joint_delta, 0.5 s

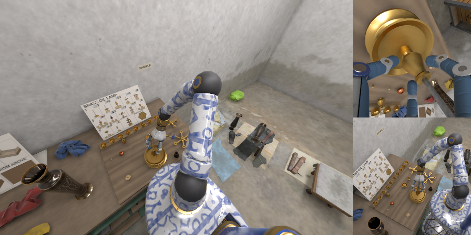R joints 55 43 43 123 -5 41 -120, 373 -3 121, -17 48 -86, -26 82 51, 50, tips 0 -33 146, 29 17 146, -29 17 146. Torso joints 584. Base. Camera 3 104 826, 53 -40 -75, -60 -80 0

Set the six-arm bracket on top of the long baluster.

R628452472488535502499492t500504500i497498500m503498500 B500500500
